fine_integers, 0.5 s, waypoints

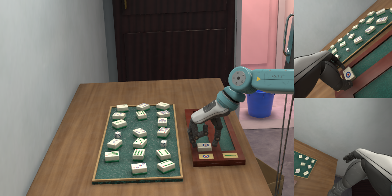R 469 24 1391, 0 0 -100, 100 0 0, 96, tips 15 -12 123, 21 106 124, 4 106 125. L 331 426 841, 3 -5 -100, -93 -36 -1, 28, tips 15 -17 124, 15 -74 126, 6 -45 63. Base. Camera 33 1584 1424, 35 -87 -35, -93 -36 -5
46941,2436,139093,22210,22217,-5,9600,1502,-1200,12308,2121,10562,12426,404,10631,12533,33110,42617,84135,25723,-17593,861,2815,1513,-1666,12437,1526,-7416,12577,635,-4546,6277,0,0,0

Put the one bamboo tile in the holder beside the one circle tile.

46929,2454,139104,22210,22220,-8,9600,1500,-1198,12308,2123,10560,12426,403,10630,12534,42551,39620,87060,26956,-15155,1531,3727,1517,-1026,12435,1528,-8210,12575,635,-4377,7321,-1,1,0
